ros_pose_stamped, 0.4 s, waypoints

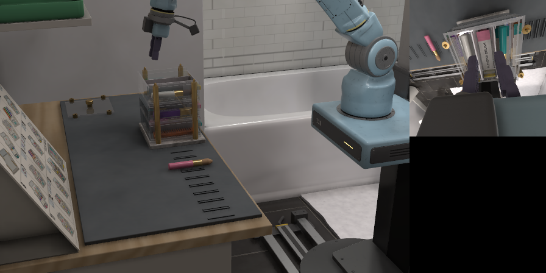R 671 -68 249, 22 0 -98, 1 -100 0, 23. Base. Camera 967 1447 665, -25 -89 -39, -96 28 -1
pose: {position: {x: 0.6712, y: -0.0683, z: 0.2486}, orientation: {x: -0.994, y: -0.003, z: -0.110, w: 0.001}}
gripper: {position: 0.0230}
base: {forward: 0.0000, left: 0.0000, turn_left: 0.000}

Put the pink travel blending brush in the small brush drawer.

pose: {position: {x: 0.6787, y: 0.0677, z: 0.1997}, orientation: {x: -1.000, y: 0.002, z: 0.001, w: 0.002}}
base: {forward: 0.0000, left: 0.0001, turn_left: 0.000}
